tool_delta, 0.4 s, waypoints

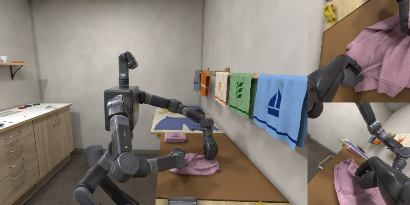R 129 555 1055, 8 84 54, 12 -55 83, 2, tips 15 40 124, 21 56 125, 4 57 125, -13 57 122, -28 59 109. L 337 564 1123, -8 95 31, -24 -32 92, 5, tips 15 -37 125, 21 -56 126, 4 -57 125, -12 -55 122, -28 -56 109. Base. Camera 1390, 0 18 98, 100 1 0

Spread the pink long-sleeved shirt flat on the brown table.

R501499500501499501508t500494501i500504500m500502500r500503500l501504500 L500500500500500500507t500503500i500496500m500497500r500495500l500494500 B500500500
